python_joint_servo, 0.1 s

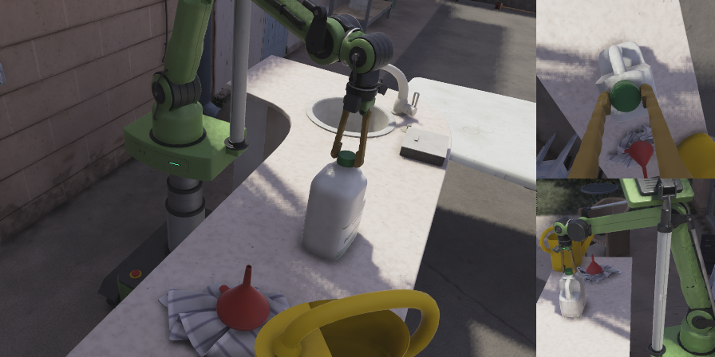R joints -70 20 105 -1 90 81, 292 677 268, 0 0 -100, 19 98 0, 46. Torso joints 194. Camera 1237 869 823, -76 -32 -56, -44 90 9
arm.servo_j([-1.228, 0.357, 1.839, -0.013, 1.565, 1.419])
arm.gripper.move(0.046)
torso.move(0.194)

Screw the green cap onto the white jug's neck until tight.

arm.servo_j([-1.229, 0.360, 1.846, -0.012, 1.564, 1.792])
arm.gripper.move(0.037)
